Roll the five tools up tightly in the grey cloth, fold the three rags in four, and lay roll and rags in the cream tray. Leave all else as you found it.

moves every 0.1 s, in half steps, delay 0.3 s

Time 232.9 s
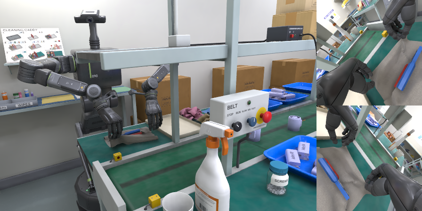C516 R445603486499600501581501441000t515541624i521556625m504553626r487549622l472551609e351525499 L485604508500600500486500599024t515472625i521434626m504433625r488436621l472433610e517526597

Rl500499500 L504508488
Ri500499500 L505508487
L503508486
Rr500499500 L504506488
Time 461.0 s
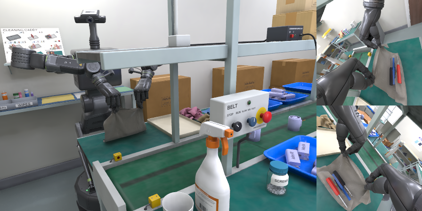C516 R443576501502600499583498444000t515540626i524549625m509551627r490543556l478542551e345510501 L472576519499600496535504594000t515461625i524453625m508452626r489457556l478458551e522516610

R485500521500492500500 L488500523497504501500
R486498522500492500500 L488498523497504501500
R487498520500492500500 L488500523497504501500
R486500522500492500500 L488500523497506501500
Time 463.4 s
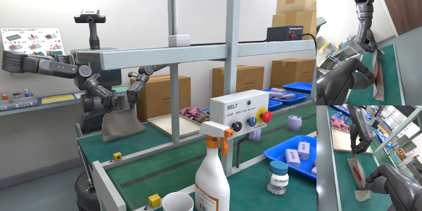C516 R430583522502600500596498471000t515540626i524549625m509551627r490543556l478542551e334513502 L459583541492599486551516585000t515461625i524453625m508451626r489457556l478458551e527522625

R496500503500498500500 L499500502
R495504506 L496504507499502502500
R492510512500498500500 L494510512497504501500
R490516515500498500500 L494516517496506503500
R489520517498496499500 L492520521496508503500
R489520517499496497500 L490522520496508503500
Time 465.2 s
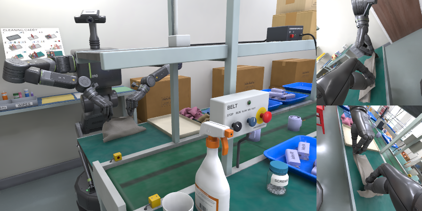C516 R425598531503600500597497476000t515540626i524549625m509551627r490543556l478542551e333526501 L454598550483596479562527574000t515461625i524453624m508451627r489457556l478458551e528533631

R498528504 L498530504496506503500
R500528500500498500500 L500528500497506501500
R499528497 L500526500500506500500
R499528497 L503526499500504500500
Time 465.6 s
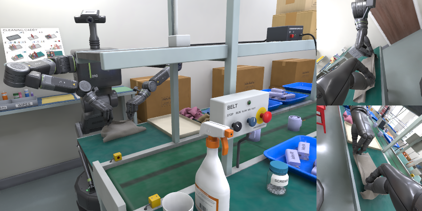C516 R425604531504600499597496478000t515540626i524549625m509551627r490543556l478542551e333531501 L454604551479595477564531570000t515461625i524454624m508451627r489457556l478458551e527534631

R499526497 L501524498
R501520498e506510501 L501520498500502500500
R501512498e506504501 L500512500
Re503500499
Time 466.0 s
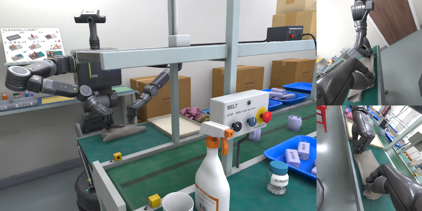C516 R425610531503600500598497478000t515540626i524549625m509551627r490543556l478542551e334535502 L454610551478595477566531568000t515461625i524454624m508451627r489457556l478458551e527534627

hold
hold
hold
R499496502
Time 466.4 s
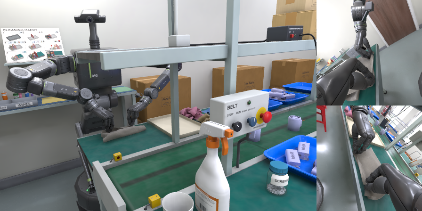C516 R425613531503600500598497478000t515540626i524549625m509551627r490543556l478542551e335535502 L454613550478595478567531567000t515461625i524454624m508451627r489457556l478458551e527534625

R499494502t502517494i498495498m497493495r500499502l500500501
R498494504t501502497i500506500m498503497r500499503l500499503
R496494503t501492498i500513501m499511498r500498508l501498507
Rt501489499i500514500m499511499r500499505l501498506
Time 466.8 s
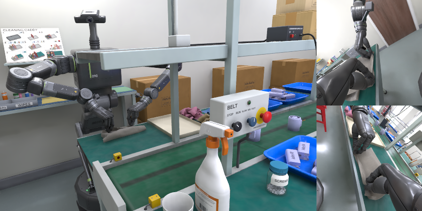C516 R425612531503600500598497478000t514540626i524549625m508552627r490542556l478542551e335535502 L454613550478595478567531567000t515461625i524454624m508451627r489457556l478458551e527534625

Ri500512499m499509500
Rt500495500i500505499r500500502l500500502 L499498502
Rt500499500i500501500m500501500r500500502l500500502
Rr500500502
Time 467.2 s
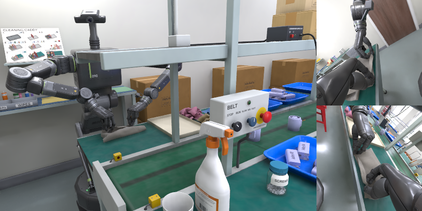C516 R425612531503600500598497478016t515531624i524563625m506563625r490541563l479539558e334535502 L454613550478595478567531568000t515461625i524454624m508451627r489457556l478458551e527534625

Ri500499500r500500502
hold
R499496502t500494500i500505500m500505500
R499490502t500489500i500511500m500511500
R498484504t500484500i500516500m500516500
R496478503t500482500i500518500m500518500
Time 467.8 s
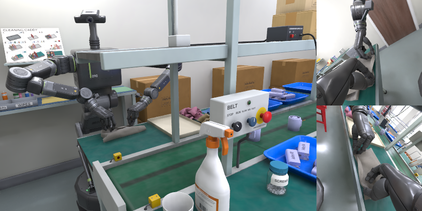C516 R425612531503600500598497478020t515529625i524565625m506565625r490541566l478539560e334534502 L454613551478595478567531568000t515461625i524454624m508451627r489457556l478458551e527534625

R496474503t500483500i500516500m500516500
R496472503
R499472497500504500500
R500474491500510500500
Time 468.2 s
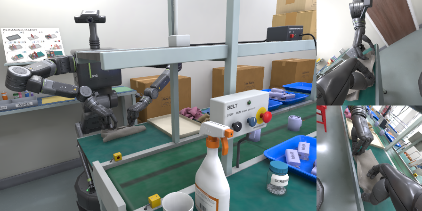C516 R424608531503600500598497478061t515509625i524585625m506585625r490541566l478539560e334532502 L454613551478595478567531568000t515461625i524454624m508451627r489457556l478458551e527534625

R506474483499516502500
R510474476501522503500
R513474471501526503500e518482496
R512472468501526503500
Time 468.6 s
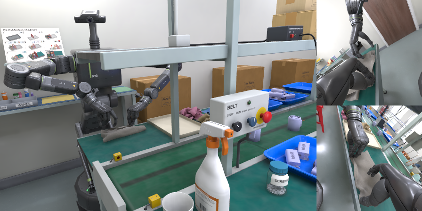C516 R425603529503600500596497472071t515503625i524590625m506590625r490541566l478539560e333530501 L454613551478595478567531568000t515461625i524454624m508451627r489457556l478458551e527534625

R514472469499526502500
R514474469501526503500
R512476472502526501500
R509480478500520500500
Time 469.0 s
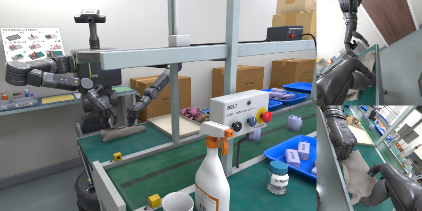C516 R427598523501600500590499456071t515503625i524590625m506590625r490541566l478539560e336526501 L454613550478595478567531568000t515461625i524454624m508451627r489457556l478458551e527534625

R505488487499512502500
hold
R498496499500502500500
hold
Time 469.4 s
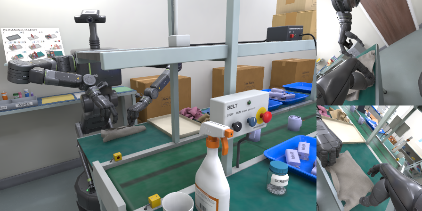C516 R430595518500600500583500444071t515503625i524590625m506590625r490541566l478539560e339525500 L454613550478595478567531568000t515461625i524454624m508451627r489457556l478458551e527534625

R499498502
hold
R507500504500502500500
R517500506500506500500
R529502508500512500500
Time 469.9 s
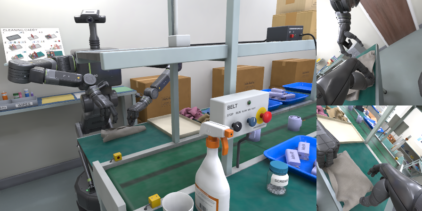C516 R430594518500600500582500443071t515503625i524590625m506590625r490541566l478539560e339525500 L454613551478595478567531568000t515461625i524454624m508451627r489457556l478458551e527534625

R537502510500516500500e558506496
R541502512498518499500e564506497
R541502512498518499500e567506501
R541504512500518500500
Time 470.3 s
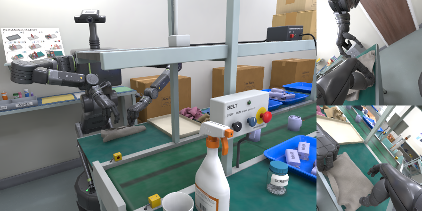C516 R434595519500600501579500438071t515503625i524590625m506590625r490541566l478539560e347526500 L454613550478595478567531568000t515461625i524454624m508451627r489457556l478458551e527534625

R541502512500518500500
R541502512500518500500
R539504511500518500500
R533502510500514500500
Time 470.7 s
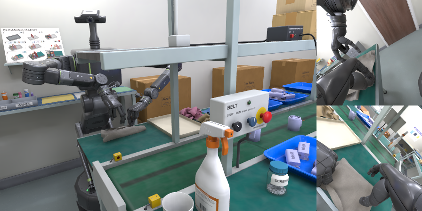C516 R443596521500600500570500429071t515503625i524590625m506590625r490541566l478539560e360528500 L454613551478595478567531568000t515461625i524454624m508451627r489457556l478458551e527534625

R523500507498510499500
R512500504498506499500
hold
hold
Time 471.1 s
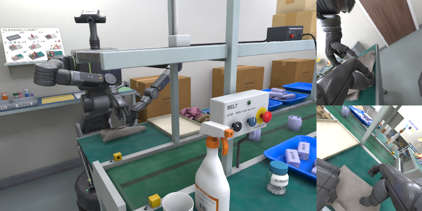C516 R450597523500600501562500422071t515503625i524590625m506590625r490541566l478539560e369530502 L454613551478595478567531568000t515461625i524454624m508451627r489457556l478458551e527534625

hold
hold
hold
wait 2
R496504500501500498500t500498500i500503500m500502500 L497498501499502502500
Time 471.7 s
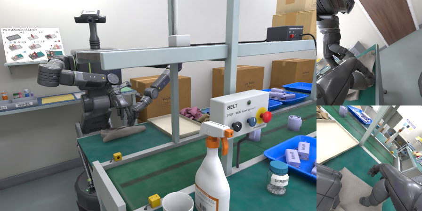C516 R451597524500600500561500420071t515503625i524590625m506590625r490541566l478539560e370531502 L454613551478595478567531568000t515461625i524454624m508451627r489457556l478458551e527534625

R496510500 L499498502496502503500
R496520500504500497500m500502500 L500496500493502505500
R496524500504500497500 L502496501492502507500
R495528502504500497500e493516501 L502496501493502510500
R495528502503500495500e493514501 L502496501493502510500
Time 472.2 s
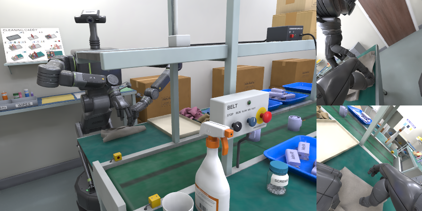C516 R451599523501600501561500421075t515501625i524592625m506592625r490541566l478539560e369532502 L454612551476594476567534566000t515461625i524454624m508451627r489457556l478458551e527532624

R495528502503500495500 L500496500491502509500
R495528502503500495500 L501498503492502507500e501502503
R497520501 L501498503494502508500
R497514501 L501498503495502506500e500506504
